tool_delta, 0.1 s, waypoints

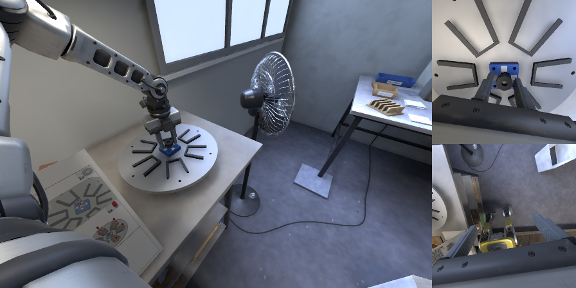R 289 66 141, 0 100 0, 88 0 -47, 110. L -176 380 452, 0 100 0, 78 0 62, 40. Base. Head 28 41. Camera 1352, 0 65 76, 100 0 0

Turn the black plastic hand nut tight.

R500500500 L500500499500500395500 B500500500 E499500
